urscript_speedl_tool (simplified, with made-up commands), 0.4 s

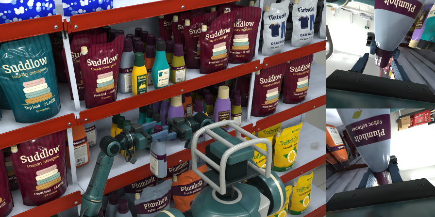R -17 877 1426, -85 0 -53, 53 0 -85, 42. L -12 846 1425, 82 -1 57, -57 -1 82, 66. Base. Camera 2121, 0 47 88, 100 0 0

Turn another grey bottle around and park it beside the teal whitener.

right: speedl(in_tool([-0.002, -0.003, -0.048, 0.02, -0.02, 0.00]), a=5)
right: rq_move(181)
left: speedl(in_tool([-0.001, 0.002, -0.045, -0.02, 0.00, -0.02]), a=5)
left: rq_move(103)
set_base([0.000, 0.000, 0.000])
